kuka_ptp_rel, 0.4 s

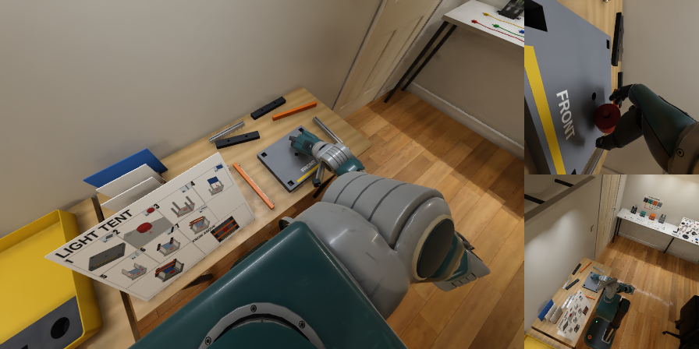R joints -43 33 26 123 22 -34 -36, 352 -439 66, 35 -62 -71, 87 49 0, 80, tips 15 -1 125, 24 94 126, 6 94 125, -10 40 66, -21 39 60. Torso joints 741. Base. Head -35 63. Camera 101 -41 662, 36 -26 -90, -58 -81 0

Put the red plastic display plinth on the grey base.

PTP_REL {A1 -3.78, A2 6.37, A3 7.47, A4 5.32, A5 9.63, A6 -6.73, A7 3.51}
GRIP(80.1)
